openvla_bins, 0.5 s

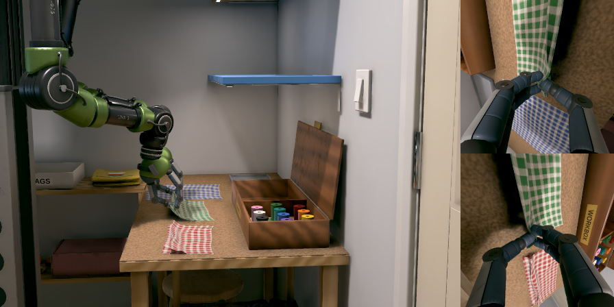R -151 139 1621, 51 85 16, 86 -51 0, 0, tips 0 -12 143, 12 -2 145, -12 -1 144. L -167 113 1810, 51 85 16, -86 51 0, 0, tips 0 13 143, 12 1 145, -12 1 144. Base. Camera 410, -1 -99 -14

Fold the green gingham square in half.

117 139 129 127 126 140 0 128 128 128 128 128 128 128 128 128 117 139 129 127 126 140 0 128 128 128 128 128 128 128 128 128 128 128 128
